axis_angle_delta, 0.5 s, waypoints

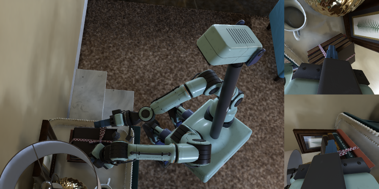R 211 466 921, 54 78 -32, 7 -42 -91, 0. L 99 578 936, 35 29 -89, 89 19 41, 0. Camera -173 738 2258, 25 -35 -90, -67 -73 10

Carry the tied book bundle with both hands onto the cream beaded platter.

right position: -2.6 1.5 -3.1; rotation: 0.57 0.20 0.80 2.7
left position: 0.0 -0.6 -3.6; rotation: -0.53 -0.54 -0.65 2.5
